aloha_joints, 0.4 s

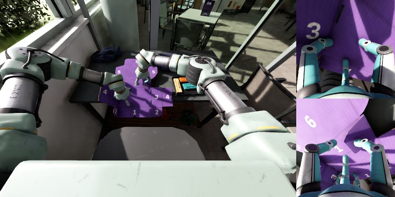R joints 83 2 -98 61 -126 76 21, 635 53 877, 29 14 -95, -88 -34 -32, 51, tips 0 -34 147, 29 17 147, -29 17 147. L joints 93 30 -126 106 -132 65 39, 506 164 819, 25 1 -97, 84 -50 21, 74, tips 0 46 146, 39 -22 147, -39 -22 147. Torso joints 378. Base. Camera 93 1 1403, 58 0 -81, 0 -100 0
[1.629, 0.526, -2.193, 1.855, -2.308, 1.132, 0.684, 0.52, 0.000, 0.046, 0.146, 0.039, -0.022, 0.147, -0.039, -0.022, 0.147, 1.445, 0.039, -1.703, 1.068, -2.192, 1.327, 0.360, 0.36, 0.000, -0.034, 0.147, 0.029, 0.017, 0.147, -0.029, 0.017, 0.147, 0.378, 0.000, 0.000, 0.000]

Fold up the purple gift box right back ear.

[1.599, 0.525, -2.194, 1.830, -2.335, 1.106, 0.699, 0.53, 0.000, 0.047, 0.147, 0.038, -0.020, 0.147, -0.042, -0.018, 0.148, 1.436, 0.027, -1.701, 1.042, -2.190, 1.318, 0.351, 0.36, 0.000, -0.034, 0.147, 0.028, 0.016, 0.146, -0.030, 0.017, 0.146, 0.378, 0.000, 0.000, 0.000]
